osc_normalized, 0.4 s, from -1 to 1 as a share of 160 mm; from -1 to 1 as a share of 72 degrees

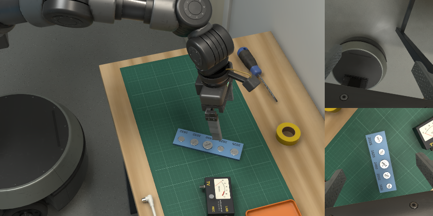R 600 -631 136, 17 -11 -98, -54 -84 0, 110. L 521 -83 65, 0 0 -100, 0 -100 0, 110. Camera 286 -1301 1054, 16 61 -77, 96 -26 -1

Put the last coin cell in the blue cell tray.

done
